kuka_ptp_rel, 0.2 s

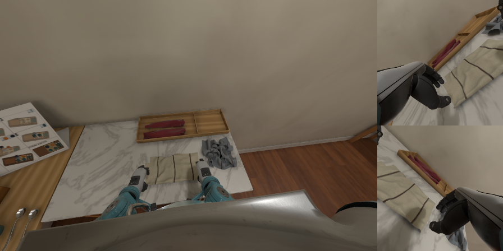R joints -17 18 -48 122 -40 -67 56, 271 -85 939, 18 0 -98, 98 -1 18, 36, tips 15 22 124, 21 72 125, 4 72 125. L joints -18 35 -43 128 -30 -63 62, 274 163 938, 17 0 -98, -98 1 -17, 35, tips 15 -22 124, 21 -72 125, 4 -72 125. Torso joints 493. Base. Camera 96 -9 1543, 60 -8 -79, -13 -99 0

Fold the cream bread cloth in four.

R: GRIP(35.7)
L: PTP_REL {A1 0.72, A2 0.88, A3 -0.15, A4 -0.25, A5 1.31, A6 1.12, A7 -0.68}
